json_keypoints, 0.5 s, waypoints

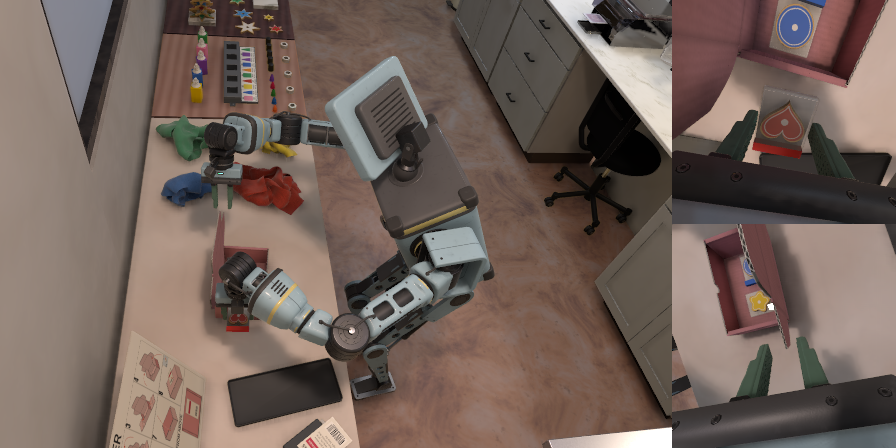R 609 -120 212, 4 38 -93, 97 -22 -5, 30. L 599 206 117, 0 0 -100, -99 16 0, 60. Base. Camera 673 952 1382, -25 -61 -75, -97 23 13
{"right": {"points": [604.5, -164.8, 323.2, 584.4, -114.0, 213.5, 633.2, -125.1, 210.9]}, "left": {"points": [599.2, 206.0, 237.1, 559.6, 212.7, 117.1, 638.7, 199.9, 117.0]}, "base": [0.0, 0.0, 0.000]}

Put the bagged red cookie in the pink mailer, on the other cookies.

{"right": {"points": [604.5, -165.2, 323.3, 584.3, -114.1, 213.7, 633.1, -125.1, 211.0]}, "left": {"points": [577.3, 58.2, 227.9, 538.8, 65.8, 108.0, 615.6, 51.2, 107.9]}, "base": [0.0, 0.1, 0.000]}
